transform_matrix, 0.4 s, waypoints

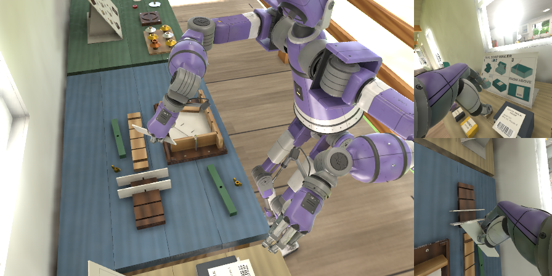R 587 57 179, 2 -51 -86, 80 53 -29, 0, tips 15 38 124, 24 52 125, 7 54 125, -10 40 60. L 458 528 226, 56 0 -83, -58 -71 -39, 40, tips 15 -19 125, 23 -74 125, 6 -74 125, -10 -40 66. Base. Camera 749 875 946, -26 -68 -69, -93 37 0
right matrix: -0.601 0.799 0.024 0.587 0.680 0.526 -0.510 0.057 -0.420 -0.290 -0.860 0.179; gripper: 0.000; thumb: 0.015 0.038 0.124; index: 0.024 0.052 0.125; middle: 0.007 0.054 0.125; ring: -0.010 0.040 0.060
left matrix: 0.589 -0.581 0.562 0.458 -0.701 -0.714 -0.005 0.528 0.403 -0.391 -0.827 0.226; gripper: 0.040; thumb: 0.015 -0.019 0.125; index: 0.023 -0.074 0.125; middle: 0.006 -0.074 0.125; ring: -0.010 -0.040 0.066
base: 0.000 0.000 0.000

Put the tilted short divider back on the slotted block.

right matrix: -0.747 0.554 0.367 0.611 0.441 0.826 -0.350 0.112 -0.498 -0.100 -0.862 0.169; thumb: 0.016 0.050 0.119; index: 0.022 0.046 0.123; middle: 0.006 0.049 0.122
left matrix: 0.589 -0.581 0.562 0.458 -0.700 -0.714 -0.005 0.528 0.404 -0.391 -0.827 0.226; gripper: 0.039; thumb: 0.015 -0.020 0.125
